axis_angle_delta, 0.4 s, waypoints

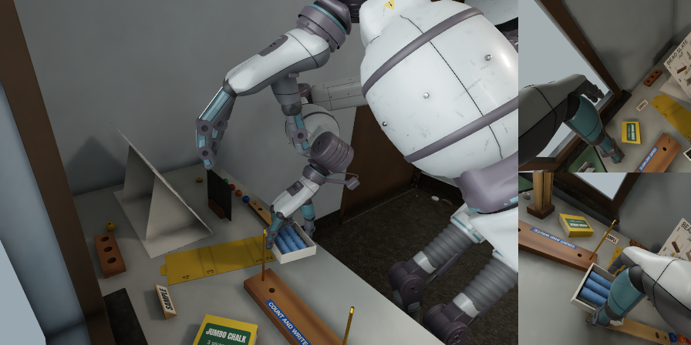R 632 3 855, -1 0 -100, 99 15 0, 65, tips 21 0 154, 21 116 155, 8 55 79. L 771 205 1211, 0 0 -100, -100 0 0, 119, tips 22 14 152, 30 -130 154, 6 -130 154. Base. Camera 874 630 1400, -21 -86 -46, -97 23 2

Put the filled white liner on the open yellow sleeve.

right position: 9.3 -3.1 -1.7; rotation: -0.05 0.08 -1.00 1.5; gripper: 5.0; thumb: 0.0 1.1 0.1; index: 0.1 -0.9 0.1; middle: 0.0 0.0 0.0
left position: 0.0 0.1 -0.1; rotation: 0.18 0.98 0.12 0.1
base: 0.0 0.0 0.0
